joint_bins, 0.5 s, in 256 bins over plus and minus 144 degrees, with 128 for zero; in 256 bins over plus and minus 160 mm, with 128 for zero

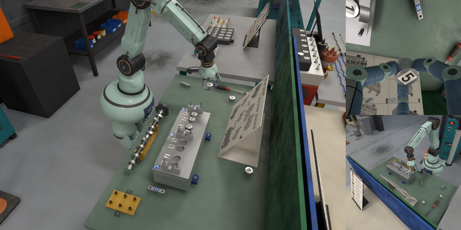R joints 10 6 112 20 55 -99, 411 -7 251, 6 25 -97, 22 94 26, 28, tips 0 -17 145, 21 12 146, -23 12 146. Torso joints 266. Base. Camera 584 -1019 945, -26 70 -66, 94 33 -2

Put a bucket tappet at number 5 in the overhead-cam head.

141 133 120 128 136 113 25 128 128 128 128 128 128 129 129 128 128 128 128 128
